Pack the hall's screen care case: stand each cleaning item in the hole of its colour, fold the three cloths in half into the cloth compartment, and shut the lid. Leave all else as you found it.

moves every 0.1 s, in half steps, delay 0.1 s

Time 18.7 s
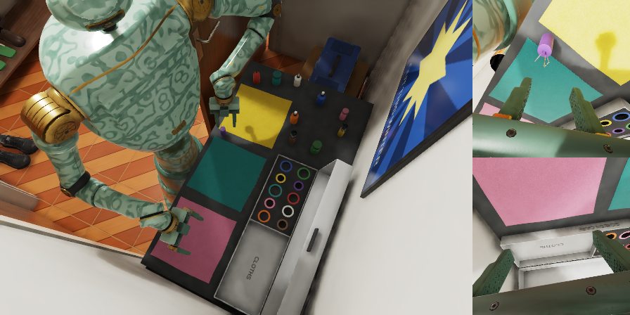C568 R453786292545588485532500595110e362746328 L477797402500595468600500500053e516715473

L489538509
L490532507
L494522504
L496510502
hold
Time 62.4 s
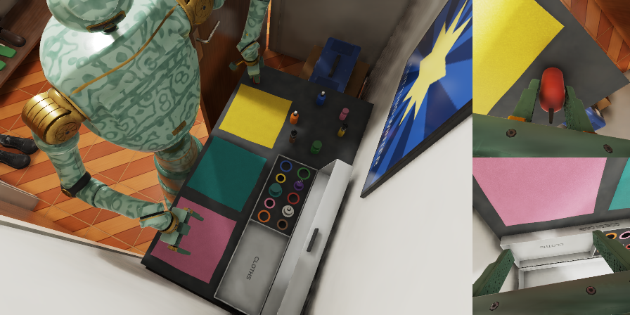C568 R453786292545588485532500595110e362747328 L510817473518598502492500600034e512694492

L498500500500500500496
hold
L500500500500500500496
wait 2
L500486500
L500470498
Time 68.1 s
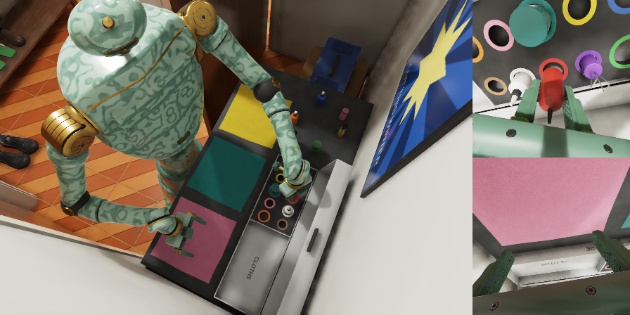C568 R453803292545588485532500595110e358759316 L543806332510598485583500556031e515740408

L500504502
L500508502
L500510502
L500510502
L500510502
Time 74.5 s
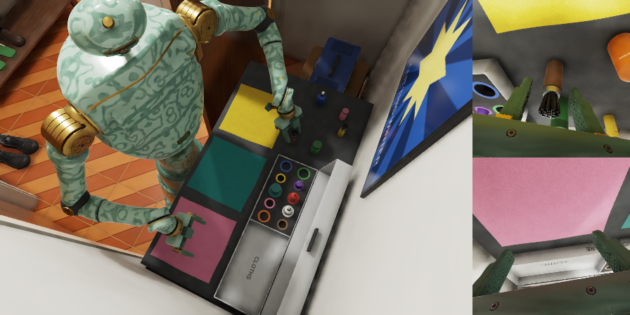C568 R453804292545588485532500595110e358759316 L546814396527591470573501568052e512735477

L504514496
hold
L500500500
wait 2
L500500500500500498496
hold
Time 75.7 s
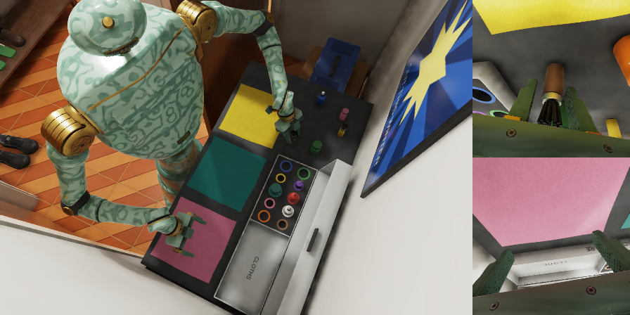C568 R453804292545588485532500595110e358759316 L547816396528591470573500568040e512736476

hold
L500500500500500500496
hold
L500500500500500500496
hold
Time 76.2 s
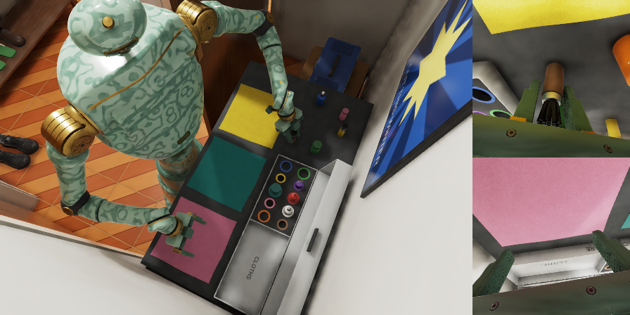C568 R453804292545588485532500595110e358759316 L547816396528591470573500568032e512736476

L498500500500500500496
hold
L500498500500500500496
hold
L500500500500500500496
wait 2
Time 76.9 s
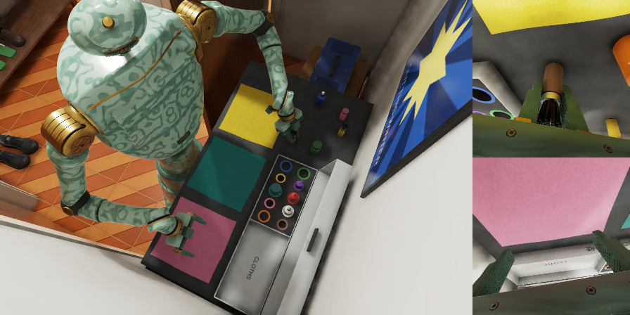C568 R453804292545588485532500595110e358759316 L547816396528591470573500568025e512736476

L500484500
L500468500
L500452496
L497438488
L494424472
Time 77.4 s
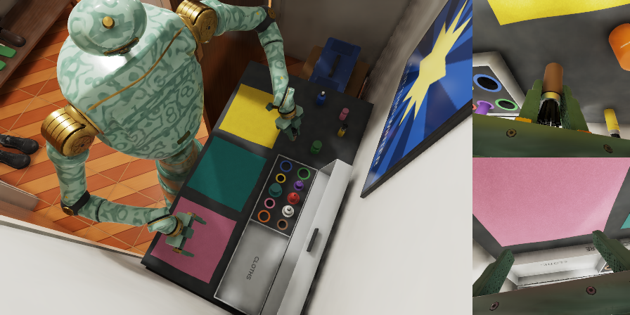C568 R453804292545588485532500595110e358759316 L547807395528591470573500568025e513733477

L493420456
L490430440500502500500
L487446427500504500500
L487470413500506500500e518534427
L484490403500508500500
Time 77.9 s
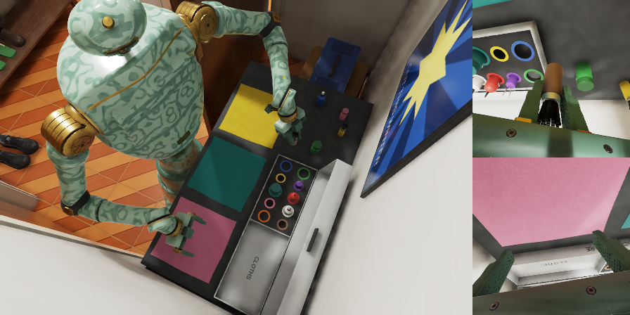C568 R453804292545588485532500595110e358759316 L544790380528591470574500567025e518733470

L484498399500510500500
L482498399500510500500
L482498401500510500500
L482500401500510500500
L482500399498508500500
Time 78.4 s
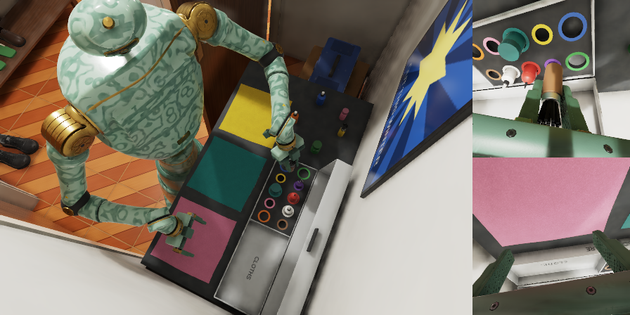C568 R453804292545588485532500595110e358759316 L540789352524592468580500560025e520743445

L482498399498508498500
L484498399498510498500
L482498399498510500500
L484498401500508500500
L484500403500508498500
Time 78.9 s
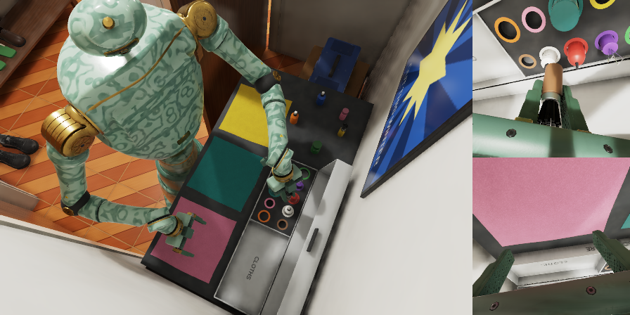C568 R453804292545588485532500595110e358759316 L535789324521592466585500553025e516744417

L485510417498508498500
L488522435498506500500
L494540462498504500500
L499552486
L500554498
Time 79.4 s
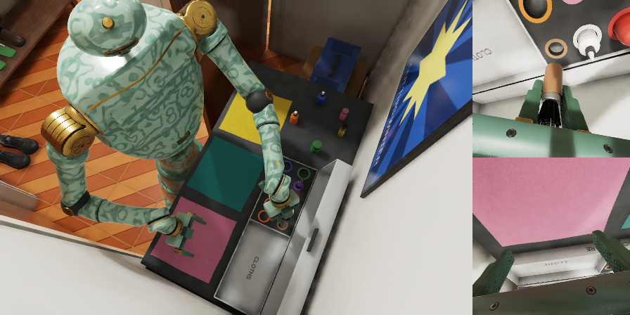C568 R453804292545588485532500595110e358759316 L532796306519592465588500547025e509739397

L500546502
L500534504
L502522504
L500510502
hold
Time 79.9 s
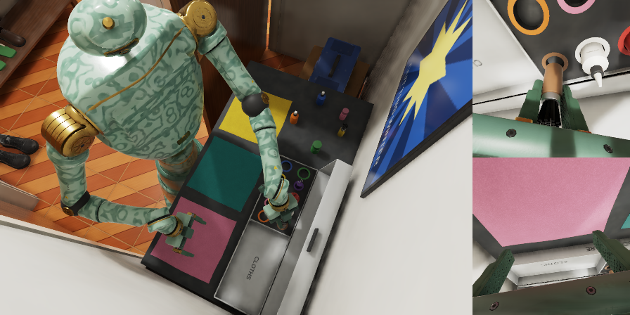C568 R453804292545588485532500595110e358759316 L532805306519591464588500547025e505740394

hold
hold
L502504500
L502506500
L500508500
L498508500
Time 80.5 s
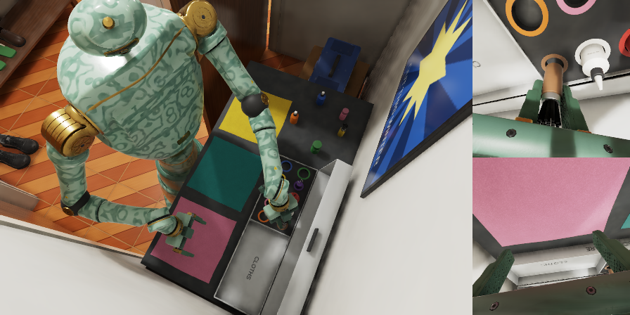C568 R453804292545588485532500595110e358759316 L532806306519591464588500547025e505740394

L498508500
L500506502
L500506502
L500508502
L500510500
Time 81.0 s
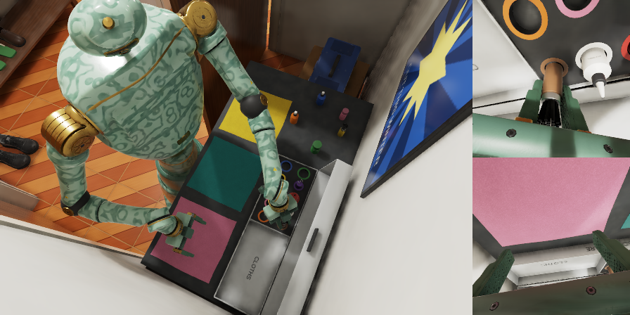C568 R453804292545588485532500595110e358759316 L532809306519591464588500547025e504740393

L500512500
L500512500
L500512500
L500510500
L500508502
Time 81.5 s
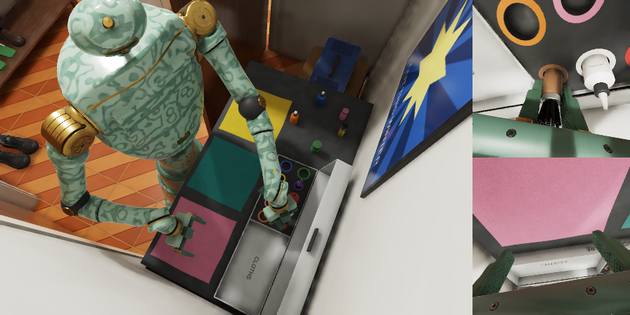C568 R453804292545588485532500595110e358759316 L532812306519591464588500547025e503740392

L500506502
L500506502
hold
L498500500
hold
hold
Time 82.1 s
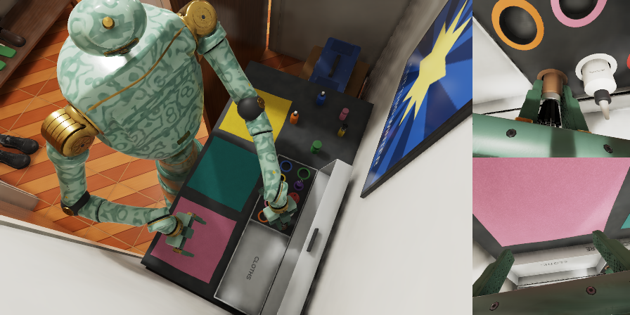C568 R453804292545588485532500595110e358759316 L532814306520591464588500547025e502740391

L500500500500500500521
hold
hold
hold
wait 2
L498488500
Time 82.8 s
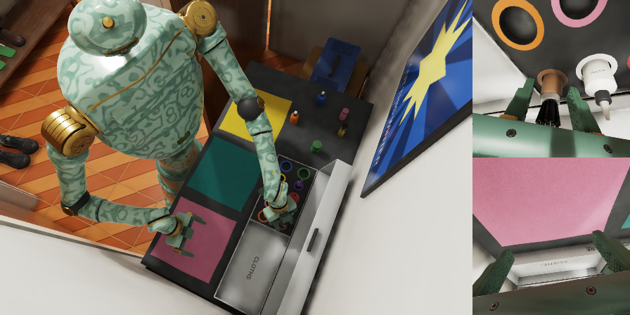C568 R453804292545588485532500595110e358759316 L532814306520591464588500547046e502740391

L498476500
L500460502
L502446504
L507436514e534496530
L512434529
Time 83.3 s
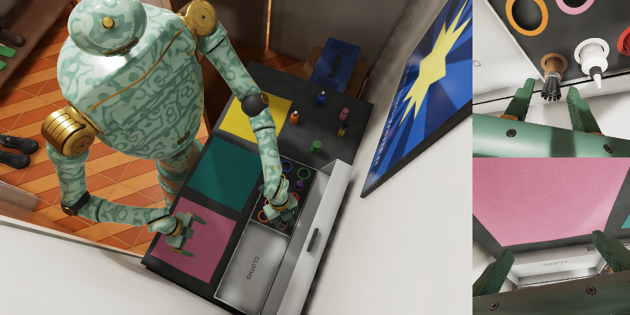C568 R453804292545588485532500595110e358759316 L533802307520591464588500548046e507740397

L521448553500496502500
L529468574500490502500
L535486586502486502500
L538498590502486502500
L538502592502484502500
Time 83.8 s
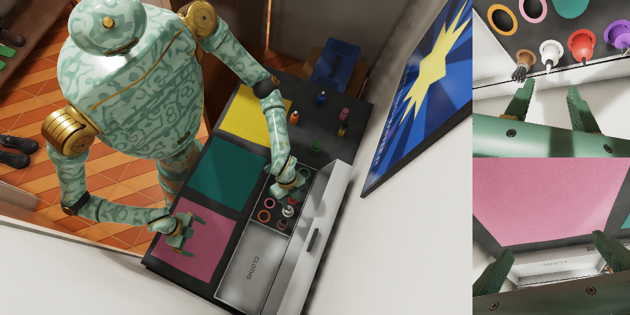C568 R453804292545588485532500595110e358759316 L540793324522591466584500554046e515743412

L538502592502482502500
L538502592502482502500
L538502592502482502500
L536502592502484502500
L538500592502484500500
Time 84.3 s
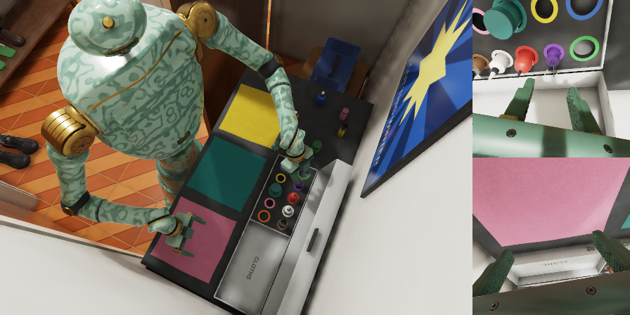C568 R453804292545588485532500595110e358759316 L550794349526592471574501567046e519744434

L538500592502482500500e510478571
L536500590502482502500
L535502588502484502500
L533504584502484502500
L529510572502488502500
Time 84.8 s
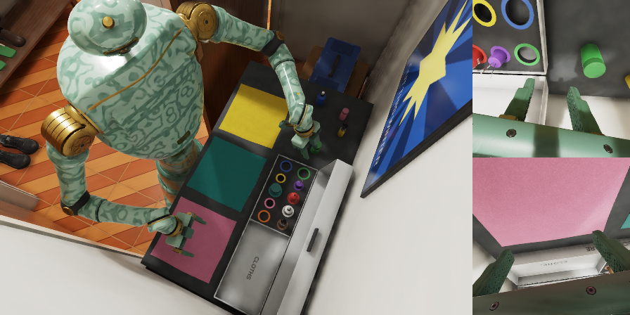C568 R453804292545588485532500595110e358759316 L560794374529593476562500578046e521739454

L524520557502494500500
L517528543
L512530531500498500500
L509524521
L505516514
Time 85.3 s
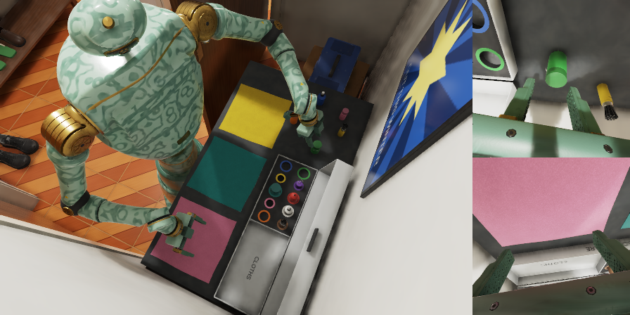C568 R453804292545588485532500595110e358759316 L565801387530593479558500581046e520736464

L502508508
hold
hold
hold
L502504498500500500516
L504510496
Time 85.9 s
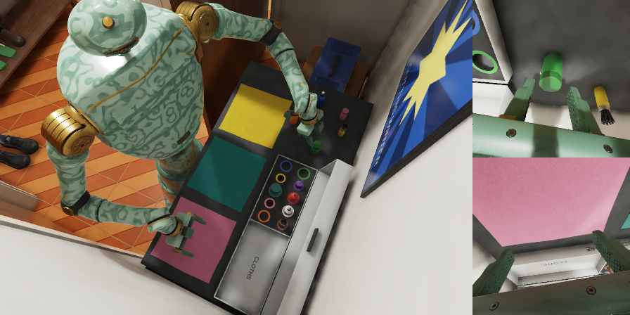C568 R453804292545588485532500595110e358759316 L566802389530593479558500581046e519736465

L506518494
L508524494
L509528491
L511530491
L509528491
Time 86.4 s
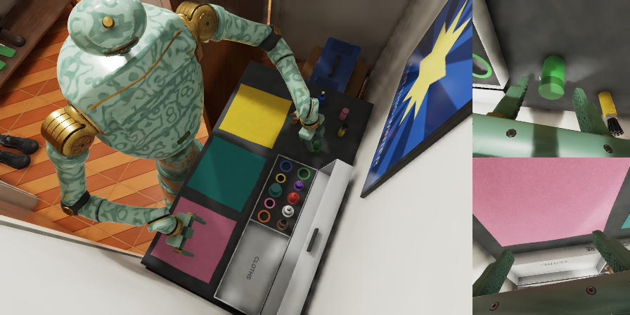C568 R453804292545588485532500595110e358759316 L568809386530593479558500581062e519739461

L506524494
L506520496
L506514498
L502506498
hold
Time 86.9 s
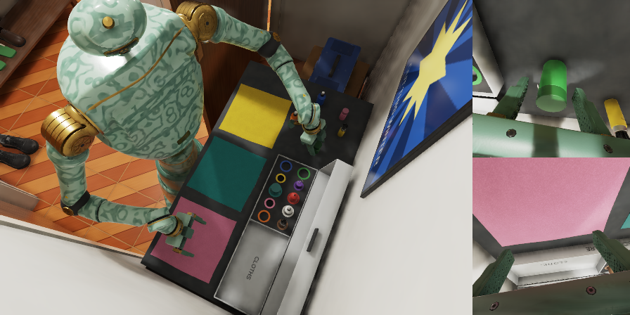C568 R453804292545588485532500595110e358759316 L570815385530593479558500581062e518742456

hold
hold
L500500502500500498496
hold
L500500500498500500496
hold
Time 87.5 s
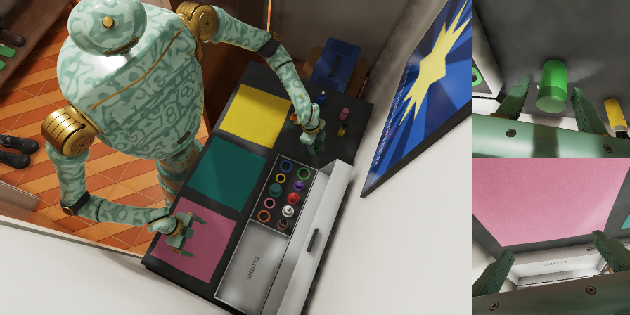C568 R453804292545588485532500595110e358759316 L570815385531593478558500581053e518742456

L500498500500500500496
hold
L500500500500500500496
hold
L498498500500500500496
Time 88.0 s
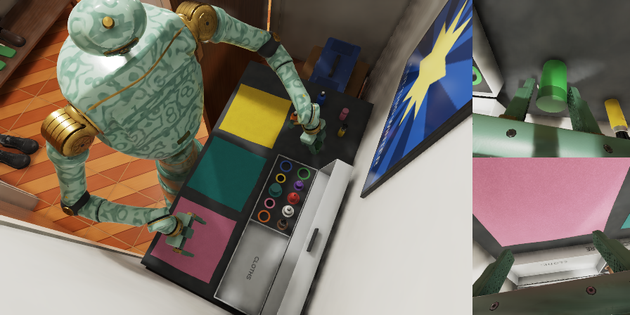C568 R453804292545588485532500595110e358759316 L570815385530593478558500581045e518742456

hold
L500500500500500500496
L500500500
L500500500500500500496
hold
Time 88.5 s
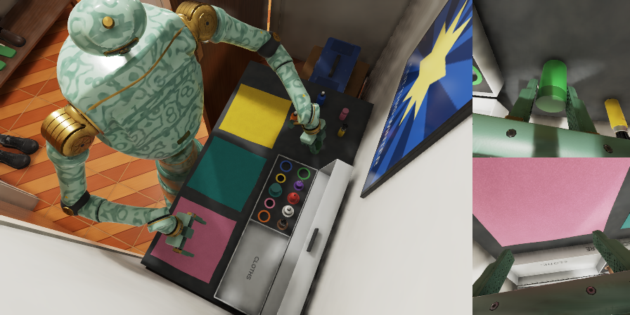C568 R453804292545588485532500595110e358759316 L570815385530593478558500581035e518742456

L500498500500500500496
hold
L500498500500500500496
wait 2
L498488500
L498474500
L498458498
L495448490
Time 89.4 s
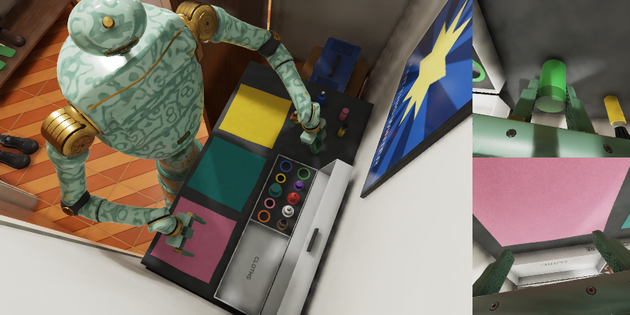C568 R453804292545588485532500595110e358759316 L570812385530593478558500581035e518741457

L486444471
L477446451500502500500
L466460438500508500500
L462476428500516502500
L461488426500520500500
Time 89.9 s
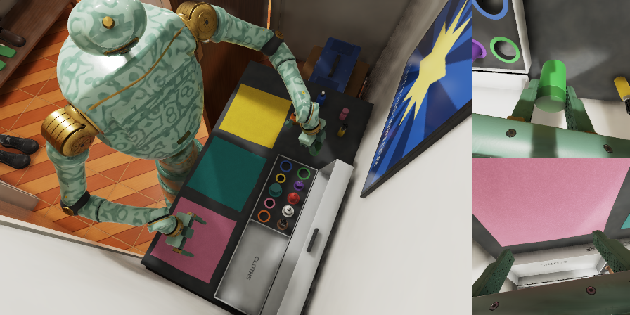C568 R453804292545588485532500595110e358759316 L565798375530593477560500580035e521739454

L462498430500520500500
L468508444500518500500
L479514459500514500500
L487524479
L496528492
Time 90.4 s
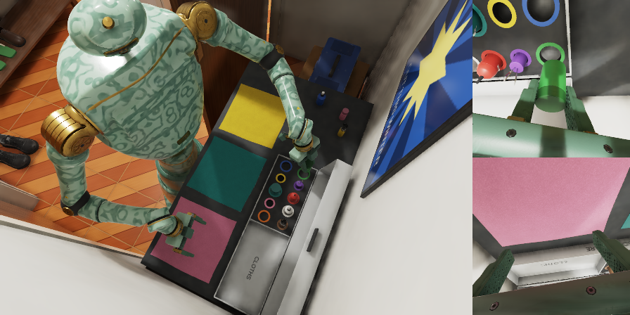C568 R453804292545588485532500595110e358759316 L556799358525593473573500568035e520743442

L498524498
L498518502
hold
hold
hold
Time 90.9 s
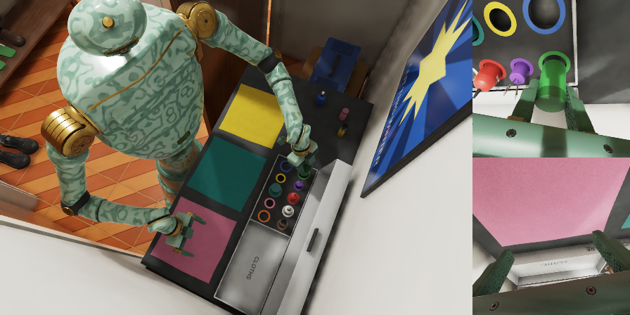C568 R453804292545588485532500595110e358759316 L555805357525593473573500568035e518744440

hold
L502502500
L502506498
L500508498
L500508500
L498508500
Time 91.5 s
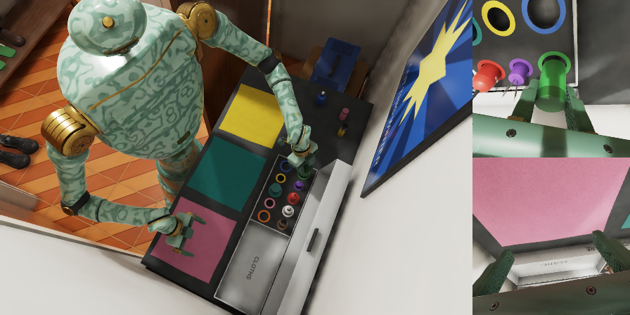C568 R453804292545588485532500595110e358759316 L556806357525593473573500568035e518745440

L498506500
L500506500
L500508500
L500510500
L500512502
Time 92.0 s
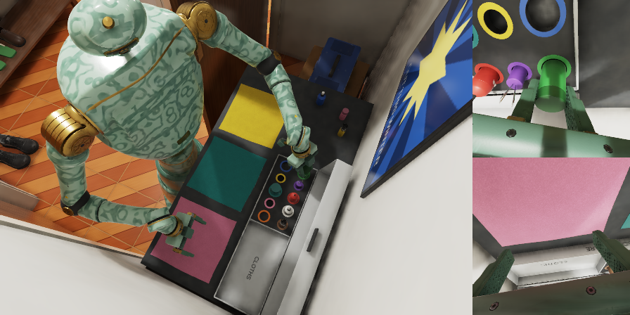C568 R453804292545588485532500595110e358759316 L556808357525593473574500568035e518745439

L500512502
L500512500
L498510500
L498508500
L500506500
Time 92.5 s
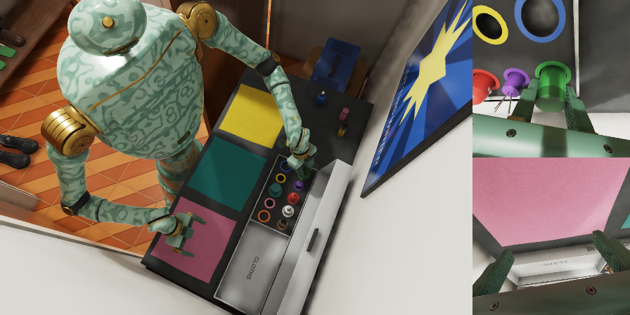C568 R453804292545588485532500595110e358759316 L556812357525593473573500568035e517746438

L500506500
hold
hold
L500500502500500500512
hold
hold
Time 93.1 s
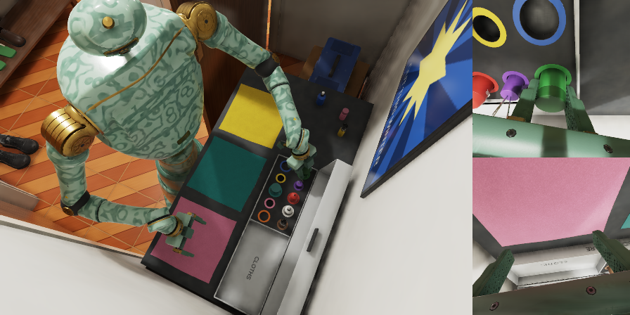C568 R453804292545588485532500595110e358759316 L556813357525593473573500568035e516747438

hold
hold
hold
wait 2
L498488500
L498474500
